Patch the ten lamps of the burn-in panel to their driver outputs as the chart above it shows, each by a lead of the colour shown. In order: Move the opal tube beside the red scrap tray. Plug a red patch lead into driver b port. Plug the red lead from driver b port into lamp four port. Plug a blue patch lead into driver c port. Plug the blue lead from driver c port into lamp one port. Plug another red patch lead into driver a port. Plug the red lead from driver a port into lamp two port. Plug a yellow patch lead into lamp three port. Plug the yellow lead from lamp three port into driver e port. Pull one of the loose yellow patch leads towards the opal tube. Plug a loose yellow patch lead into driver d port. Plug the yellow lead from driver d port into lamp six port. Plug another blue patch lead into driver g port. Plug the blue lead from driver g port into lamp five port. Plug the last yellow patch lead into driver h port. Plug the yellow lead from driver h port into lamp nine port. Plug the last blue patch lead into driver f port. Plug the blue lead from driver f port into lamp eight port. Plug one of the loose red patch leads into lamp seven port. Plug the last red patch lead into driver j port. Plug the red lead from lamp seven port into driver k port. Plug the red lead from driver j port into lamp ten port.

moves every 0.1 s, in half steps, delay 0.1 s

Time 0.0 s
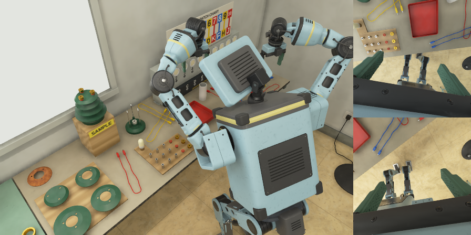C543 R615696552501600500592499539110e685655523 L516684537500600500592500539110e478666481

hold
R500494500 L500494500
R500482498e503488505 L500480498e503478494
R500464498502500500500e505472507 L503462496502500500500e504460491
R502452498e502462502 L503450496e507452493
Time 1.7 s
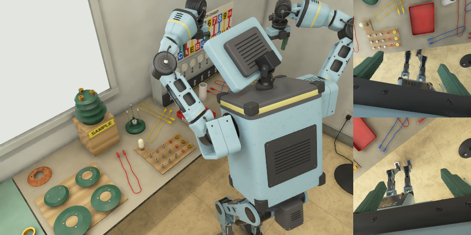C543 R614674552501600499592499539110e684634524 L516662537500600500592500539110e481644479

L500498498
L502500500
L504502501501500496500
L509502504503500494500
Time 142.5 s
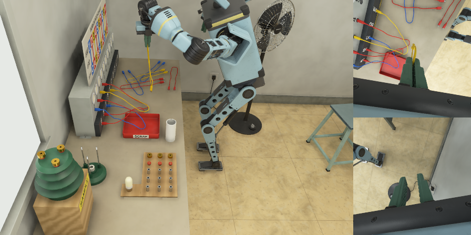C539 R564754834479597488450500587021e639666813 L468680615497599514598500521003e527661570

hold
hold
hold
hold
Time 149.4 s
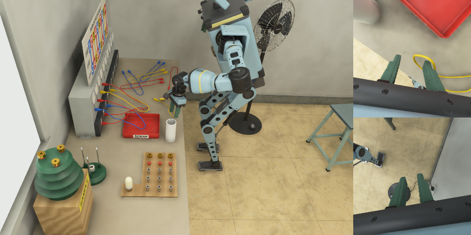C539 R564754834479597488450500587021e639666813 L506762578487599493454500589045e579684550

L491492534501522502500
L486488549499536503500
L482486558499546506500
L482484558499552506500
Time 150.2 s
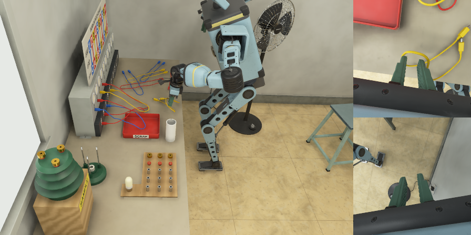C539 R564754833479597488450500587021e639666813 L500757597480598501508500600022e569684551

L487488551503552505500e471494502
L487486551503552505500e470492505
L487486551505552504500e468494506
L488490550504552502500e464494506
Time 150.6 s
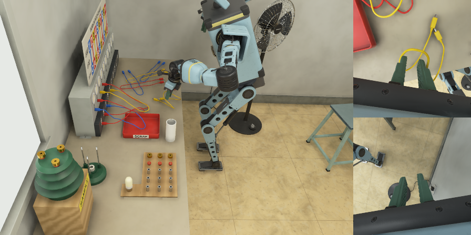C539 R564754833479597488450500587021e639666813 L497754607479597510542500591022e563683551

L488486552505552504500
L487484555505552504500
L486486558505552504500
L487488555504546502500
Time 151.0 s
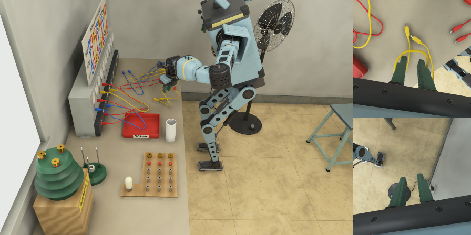C539 R564754833479597488450500587021e639666813 L494751620483596522577499563022e554682553

L490488549504536502500
L491488539504526502500
L494492528503518501500
L497496514
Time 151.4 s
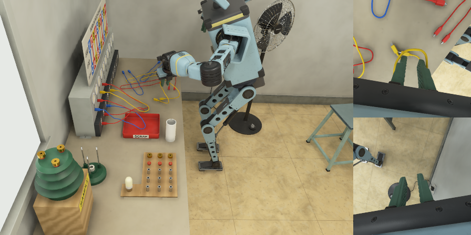C539 R564754834479597488450500587021e639666813 L491748631488595529592500538022e545681557

L499500503500502500500
hold
hold
L504498483493500497490
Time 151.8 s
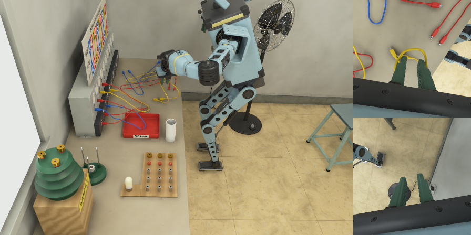C539 R564754833479597488450500587021e639666813 L491748633489595529594500535022e543681557

L506498464484502493500
L508498445471504492500
L512496436462504488500
L513496433456506485500
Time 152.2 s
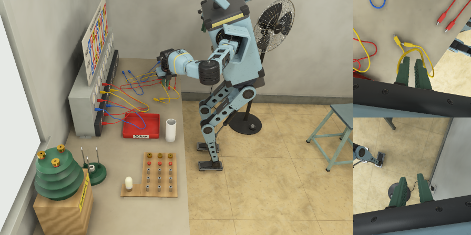C539 R564754833479597488450500587021e639666813 L493748624495599514594500533012e543680557

L512494432454506486500e473482514
L512494432454506486500e473484514
L512492432457506487500e476490515
L510494437460504489500e481494512
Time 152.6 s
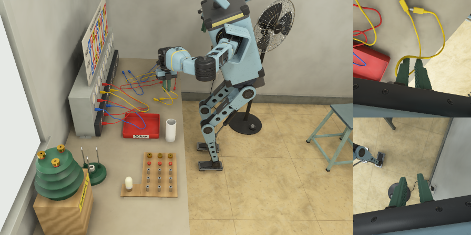C539 R564754834479597488450500587021e639666813 L496747609506598481596500529012e539677560

L508492445467504492500e488490507
L506496461477502493500e492494505
L505496474485502495500e497500502
L502498485
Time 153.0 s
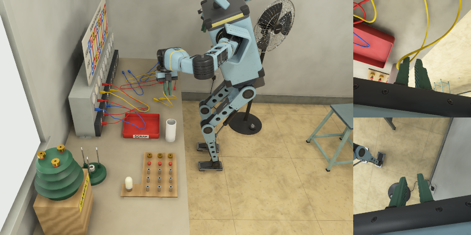C539 R564754834479597488450500587021e639666813 L497745599511591461596500527012e536676561

hold
hold
hold
hold
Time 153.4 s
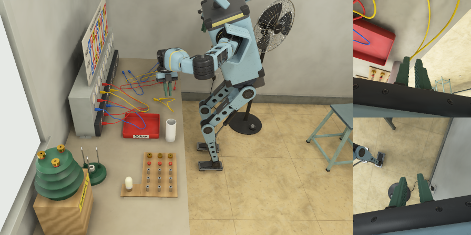C539 R564754834479597488450500587021e639666813 L498745597511591459596500527012e536676561

hold
hold
hold
hold
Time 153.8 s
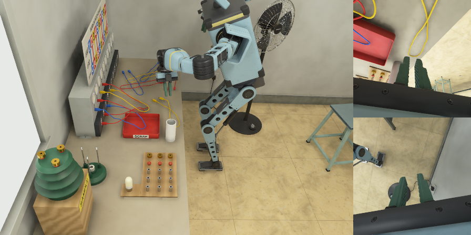C539 R564754834479597488450500587021e639666813 L498745597511591459596500526012e536676561

hold
hold
L494506518507494503510
L487514536515486505500
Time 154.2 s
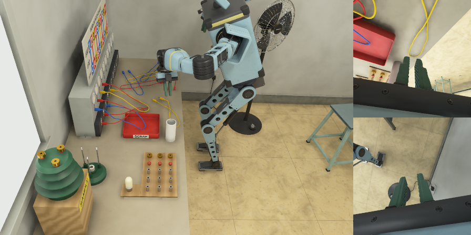C539 R564754834479597488450500587021e639666813 L498745597511591459596500526012e536676561

L481520549526478507500
L478522559533474512500
L476522560537472517500
L475520558536470520500
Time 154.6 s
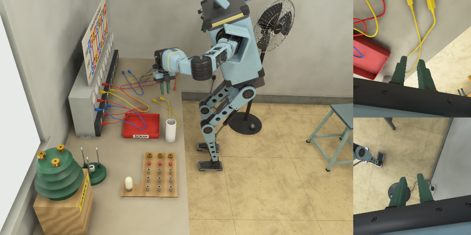C539 R564754834479597488450500587021e639666813 L493750609509598481590500543022e535678562

L477520557534470521500
L475518555534470521500
L473518555534470524500e517508489
L473518555530472526500
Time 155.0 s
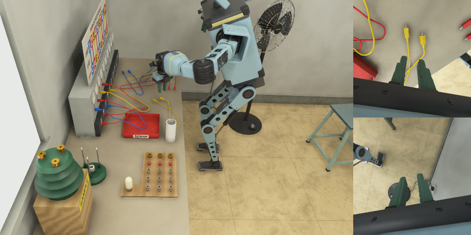C539 R564754834479597488450500587021e639666813 L487754621495600507578500562022e537681560

L473516552525474525500
L476514545521478522500
L483510537515484517500
L488508526509490511500
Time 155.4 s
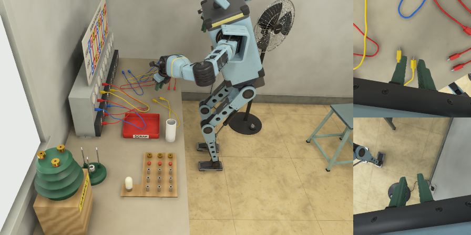C539 R564754834479597488450500587021e639666813 L482757632475595521566500575022e538684560

L493504516506496506500
hold
hold
hold
L496510486502498503500
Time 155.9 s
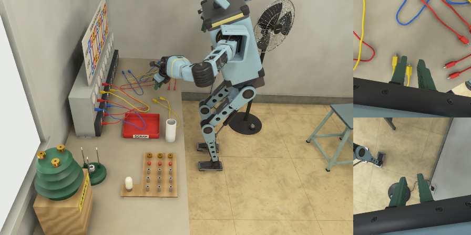C539 R564754834479597488450500587021e639666813 L480758635471593524563500577022e537685560

L493518474503498505500
L491526466506496506500
L488530462508494509500
L489536467509494511500
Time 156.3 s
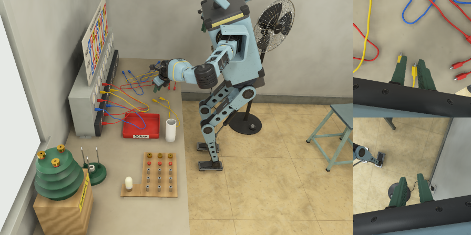C539 R564754834479597488450500587021e639666813 L479760631469592525562500578022e541687558

L491540478507494512500
L495540489505496508500
L499534498503498505500
L498524501501498502500
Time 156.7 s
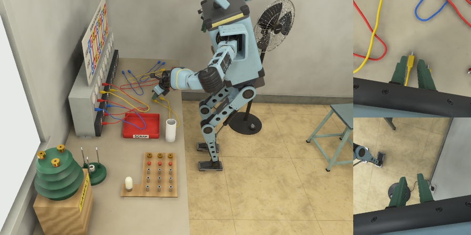C539 R564754833479597488450500587021e639666813 L477769625460587528559500581022e546690557

L500516500
L500508500
hold
hold
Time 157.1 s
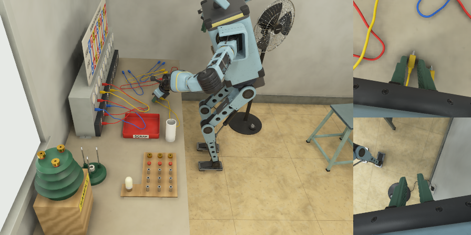C539 R564754834479597488450500587021e639666813 L477773625459587529558500581022e545692557

L500500500500500500478
hold
hold
hold
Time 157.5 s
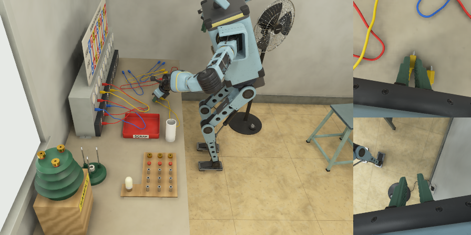C539 R564754834479597488450500587021e639666813 L477774625459587529558500581011e545692557

hold
hold
hold
L497476499500498500500
L491452496500494500500e506476494
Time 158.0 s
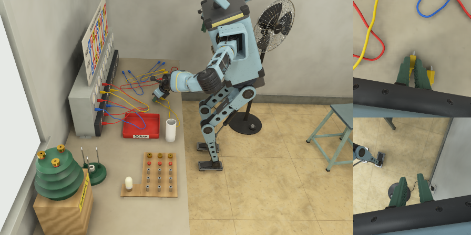C539 R564754834479597488450500587021e639666813 L477774625459587529558500581011e545692557

L465436493500486500500
L435436491499476498500
L413454488499468498500
L400476487499464498500
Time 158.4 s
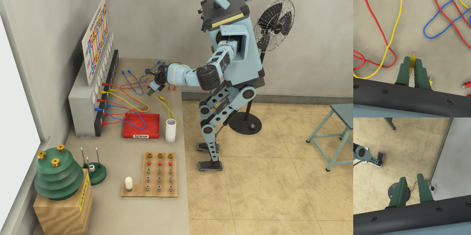C539 R564754833479597488450500587021e639666813 L470761623457587524549500587011e543687557

L396490484499462498500
L396496484498462501500e431500545
L397506486498462501500e432500549
L398512488500466500500
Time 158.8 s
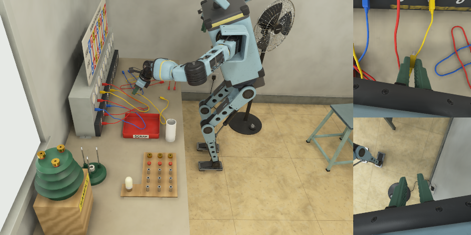C539 R564754833479597488450500587021e639666813 L444758619452587510519500598011e529687566

L411522489499472498500
L428526493498480501500
L448526497498488501500
L466520498
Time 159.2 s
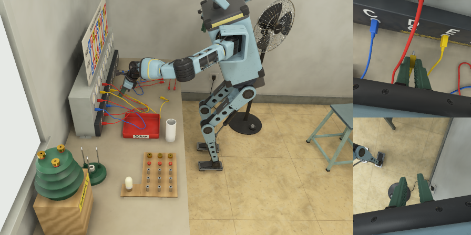C539 R564754834480597488450500587021e639666813 L428762617452588501501500600011e515690577

L483510499
hold
hold
hold
L491500494501500502500
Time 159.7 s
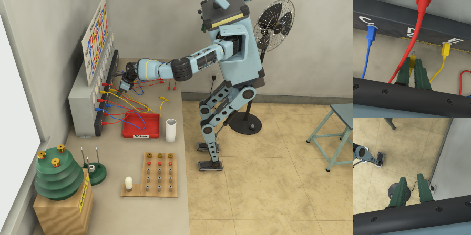C539 R564754833479597488450500587021e639666813 L423764617452588500499500600011e513692581

L483500487
L481500488
L481500493500498500500
L482500497
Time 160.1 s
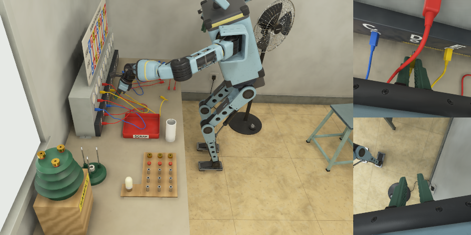C539 R564754833479597488450500587021e639666813 L420764615451587500500500600011e512693582

L483500499
L483500499e491496515
L484500501
L484498501
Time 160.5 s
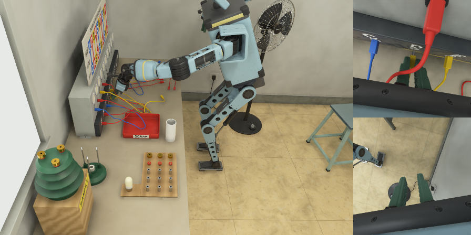C539 R564754834479597488450500587021e639666813 L417765614452587499498500600011e510693585

L485498502
L482498502
L480500503
hold
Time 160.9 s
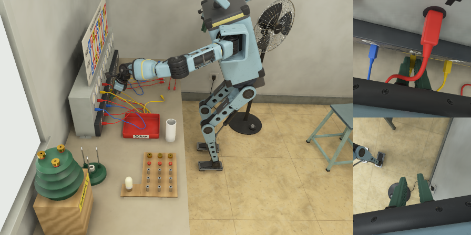C539 R564754833479597488450500587021e639666814 L415764614453588499498500600011e508693587

hold
hold
hold
hold
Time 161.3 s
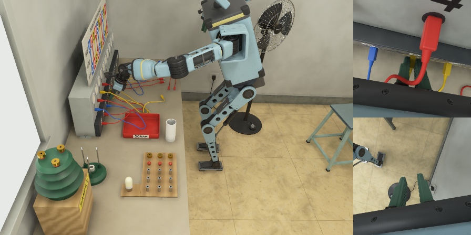C539 R564754833479597488450500587021e639666813 L414764614452588499498500600011e508694588

L498500501
L504500502
L506500501
hold
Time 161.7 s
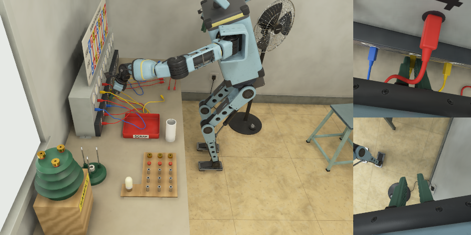C539 R564754833479597488450500587021e639666813 L414765614451587499498500600011e508693587

hold
hold
L500500500500500500500
hold
hold
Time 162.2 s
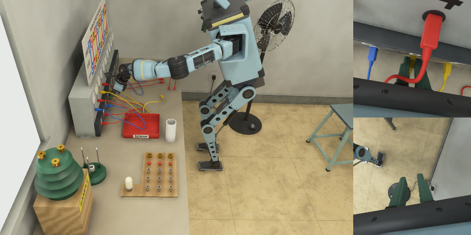C539 R564754834479597488450500587021e639666813 L414765614451587499498500600011e508694587

hold
L502500499500500500515
L502500499500500500511
hold
hold
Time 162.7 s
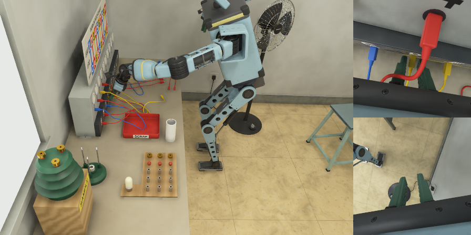C539 R564754834479597488450500587021e639666813 L414764614451587499498500600022e509694587

L507494500
L526480500
L550464502500504500500
L577452502499508498500
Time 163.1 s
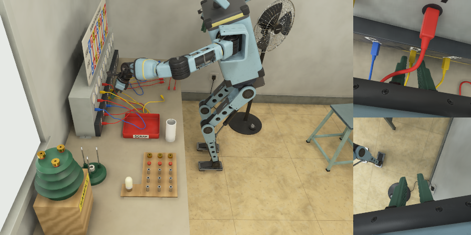C539 R564754834479597488450500587021e639666813 L418761614451587499499500600022e510692584

L594454507502514499500
L605470517502520499500e561476439
L608488522500524500500e561484446
L608496527500528500500e560494453
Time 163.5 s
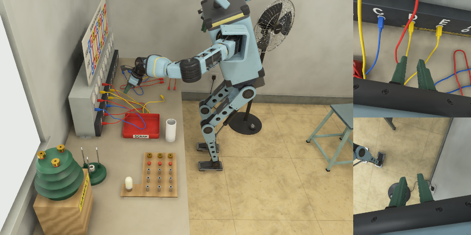C539 R564754833479597488450500587021e639666814 L439753617451587505511500599022e523687570

L610500528502530499500e562498456
L611500530502532499500e561498462
L612504529502530499500e560500468
L611502527502528499500
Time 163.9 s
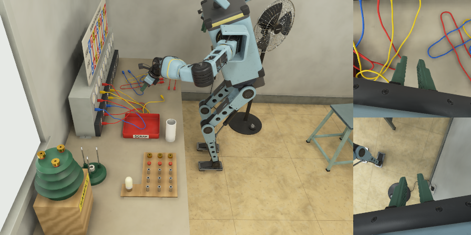C539 R564754833479597488450500587021e639666813 L463753624453587516533500595022e536686561

L606504526502526499500
L593512525500520500500
L571518519500514500500
L542524511
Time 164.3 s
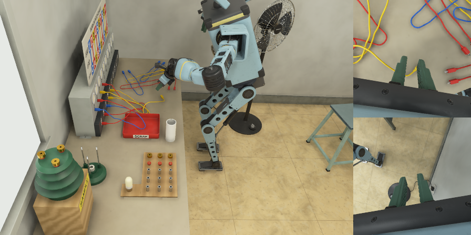C539 R564754833479597488450500587021e639666814 L484755629456587524548500588022e549686555

L519522505
L508512502
L503504501
hold
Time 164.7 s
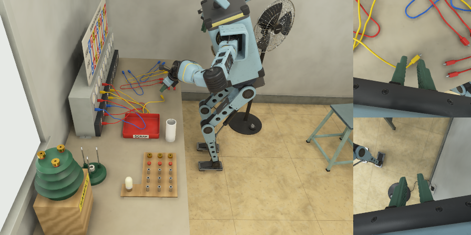C539 R564754833479597488450500587021e639666814 L488758630456587525549500587022e551688555

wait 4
L497500499
hold
hold
hold
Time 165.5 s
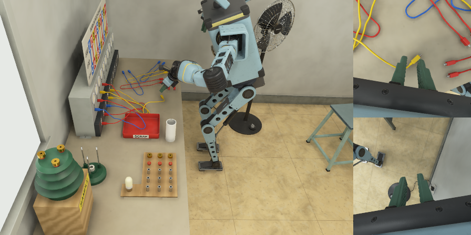C539 R564754834479597488450500587021e639666814 L488758630457587525549500587022e551688555

L500504504500510500500
L500508507500522500500
L498512508500534500500
L499512510502542499500
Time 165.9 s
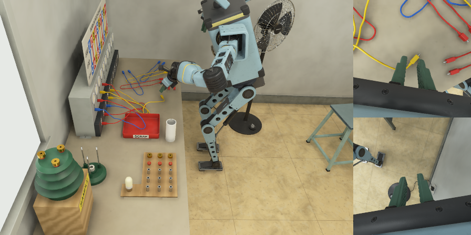C539 R564754834479597488450500587021e639666814 L488760631460587529559500581022e551688555

L499512510502546499500
L499512510500546500500e484492505
L501512509500540500500e483494506
L500510507501534502500e486494504
